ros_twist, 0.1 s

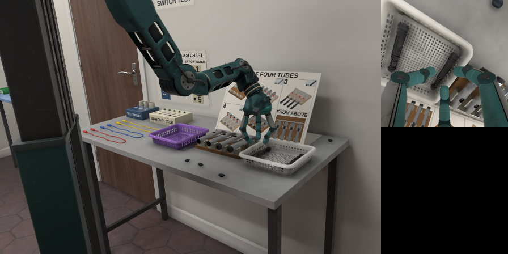R 498 155 83, 0 0 -100, -57 82 0, 38, tips 0 -27 152, 24 14 152, -24 14 152. Base. Camera 90 -818 458, 17 94 -29, 98 -20 -8

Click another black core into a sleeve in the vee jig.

twist: {linear: {x: 0.058, y: -0.085, z: 0.014}, angular: {x: 0.00, y: 0.00, z: 0.00}}
gripper: {position: 0.039}
thumb: {thumb_x: 0.000, thumb_y: 0.000, thumb_z: 0.000}
index: {index_x: 0.000, index_y: 0.000, index_z: 0.000}
middle: {middle_x: 0.000, middle_y: 0.000, middle_z: 0.000}
cmd_vel: {linear: {x: 0.000, y: 0.000}, angular: {z: 0.00}}
